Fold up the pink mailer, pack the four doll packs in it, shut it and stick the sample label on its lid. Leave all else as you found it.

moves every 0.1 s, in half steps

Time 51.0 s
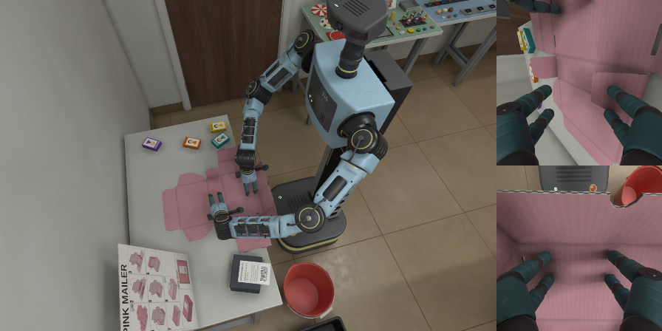C558 R498801409503600500526500403072t518456631i519544631m481544631r481456631e510732483 L466786377475568569516573434071t519544631i519457631m481456631r481543631e550720336

L519478448504490517500
L516490450503490513500
Rm500504500 L516496447502494509500
L519498442
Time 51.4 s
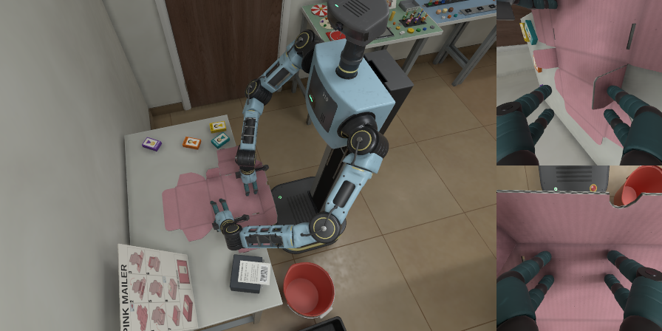C558 R498801409503600501526500403072t518456631i519544631m481544631r481456631e510732483 L468783369466564569513576436071t519544631i519457631m481456631r481543631e559720330

L542494441508498494500e527486477
L566490444514498483500
L585492455518498477500
Rr500503501 L595500467519498476500
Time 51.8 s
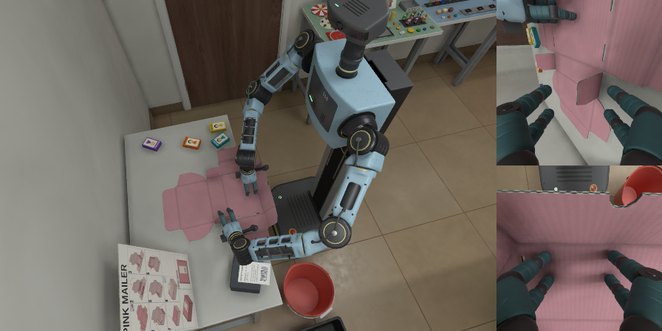C558 R498801409503600501526500403072t518456631i519544631m481544631r481456631e510731483 L479782357469562572519579441071t519544631i519457631m481456631r481543631e566717325

L598510480521498475500
L599518493522498476500
L599522500522498476500
L601524501521498475500e547492487
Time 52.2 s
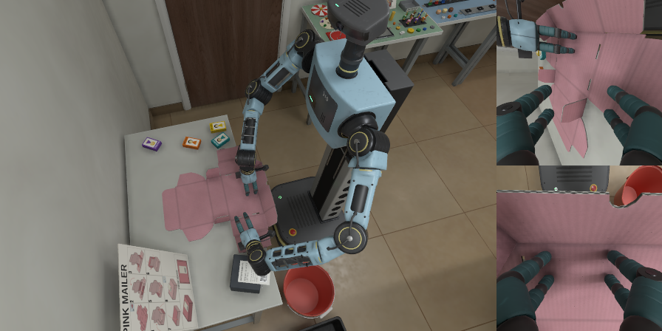C558 R498801409503600501526500403072t518456631i519544631m481544631r481456631e510731483 L497784354476556579532582452071t519544631i519457631m481456631r481543631e576716321

L601526501521498475500e542492488
L601526501521498475500e540494492
L600526507522498476500e540496495
L593524511520498478500
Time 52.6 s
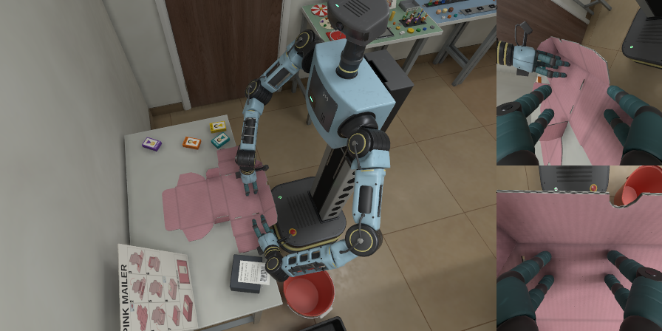C558 R498801409503600501526500403072t518456631i519544631m481544631r481456631e510731483 L515789355482549585546581463071t519544631i519457631m481456631r481544631e584715319

Rm500505501 L563516512
L531506508506500492500
hold
Rm500505500r500504500
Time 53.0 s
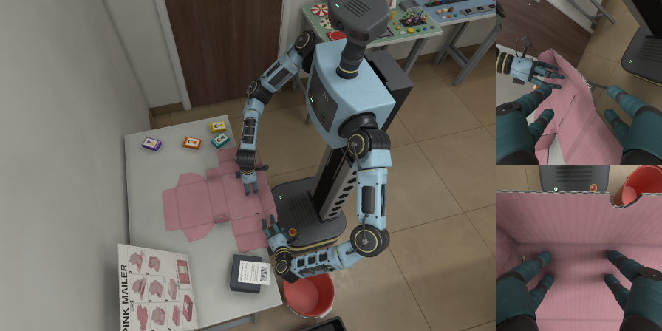C558 R498801409503600501526500403072t518456631i519544631m481544631r481456631e510731483 L524791356485545588552580469071t519544631i519457631m481456631r481544631e587715319

hold
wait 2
L497502500
hold
hold
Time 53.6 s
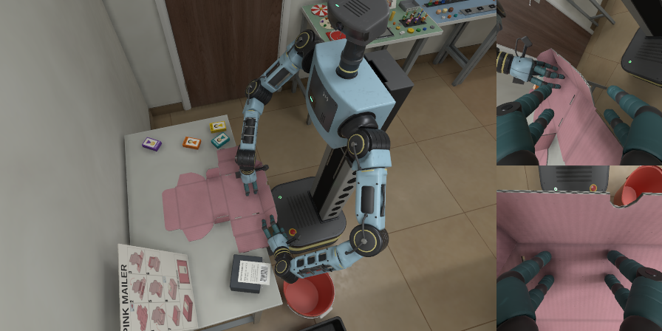C558 R498801409503600501526500403072t518456631i519544631m481544631r481456631e510731483 L523791356485545588552580469071t519544631i519457631m481456631r481544631e587715319

Rr500504501
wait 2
L527508522502500496500
L546514545505500493500
L532514572
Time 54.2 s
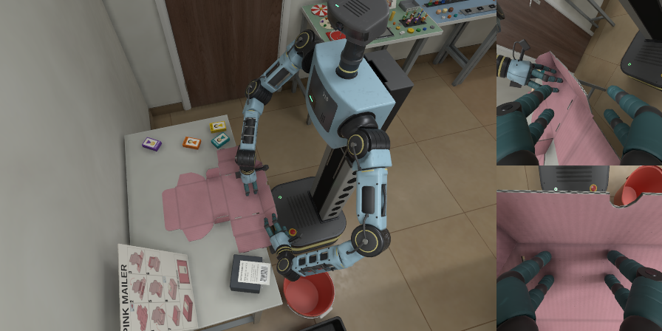C558 R498801409503600501526500403072t518456631i519544631m481544631r481456631e510731483 L527792359486544589553579469071t519544631i519457631m481456631r481544631e589715319

L499504579
L472484550502500496500
L461468510505502493500
L453458488505502490500
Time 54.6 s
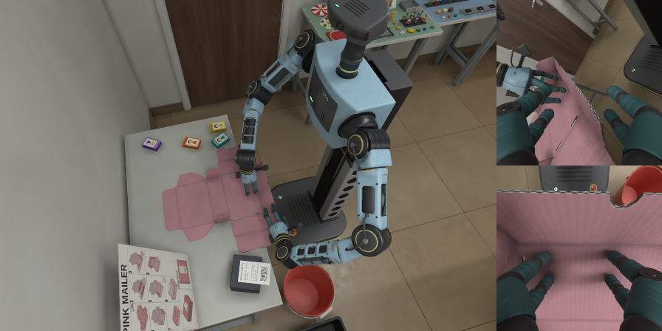C558 R498801409503600501526500403072t518456631i519544631m481544631r481456631e510731483 L525790368487543590555578471071t519544631i519457631m481456631r481544631e588716319

L448458489505504490500
L443462501505504490500
L442468512505504488500e451508510
L441476526507504486500e446512514
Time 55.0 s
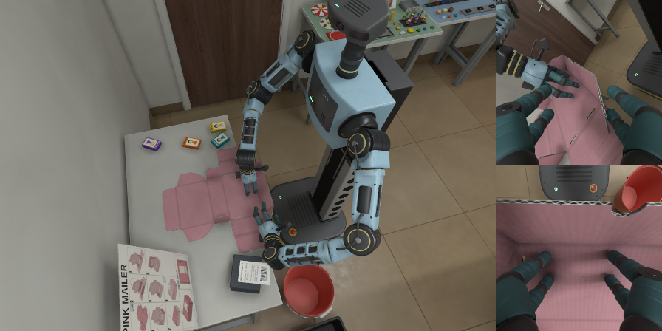C558 R498801409503600501526500403072t518456631i519544631m481544631r481456631e510731483 L515784368492540591560575472071t519544631i519457631m481456631r481546631e581717320

L446482538507504484500
Rr500504502 L455488552509504482500r500498500
L467492560510504481500
L482502565513504481500r500498500
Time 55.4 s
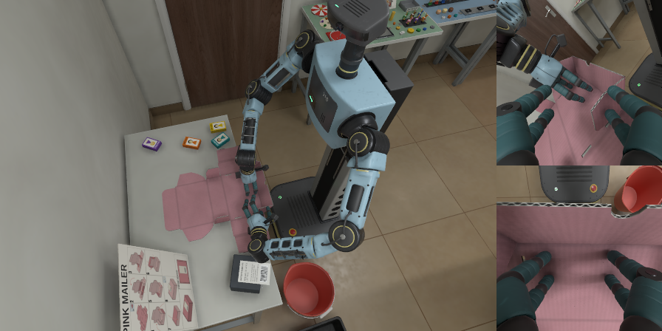C558 R498801409503600501526500403072t518456631i519544631m481544631r481456631e510732483 L508781374498537593566570474072t519544631i519457631m481456631r481545631e572720324

Rr500504501 L493510566513504481500
Rm500505501 L506522563514502483500
L514530554513502484500t500499500
L514526535509500489500t500499500r500501500
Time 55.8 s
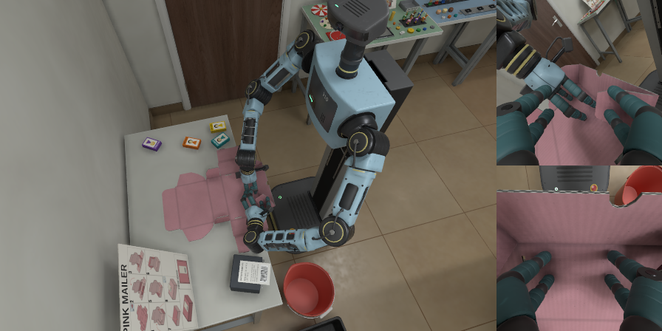C558 R498801409503600501526501403072t518456631i519544631m481544631r481456632e510732483 L507783386505528596574564477072t519544631i519457631m481456631r481544631e567726330

L509514516r500501500
hold
Rm500505500r500503500 L499498498
L490484479495500507500
